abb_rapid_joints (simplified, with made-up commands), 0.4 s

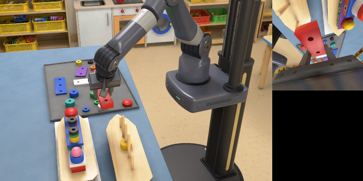R joints -27 46 68 -25 82 -53, 534 142 188, -1 -47 -88, 100 -4 1, 45. Torso joints 517. Base. Camera 794 1232 865, -29 -81 -51, -94 34 0
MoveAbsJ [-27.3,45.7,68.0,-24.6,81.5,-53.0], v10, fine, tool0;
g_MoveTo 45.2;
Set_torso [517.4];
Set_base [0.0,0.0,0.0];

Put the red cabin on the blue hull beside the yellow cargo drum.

MoveAbsJ [-37.8,52.6,51.3,-19.8,95.6,-44.0], v400, fine, tool0;
g_MoveTo 34.2;
Set_base [-0.1,0.1,0.0];
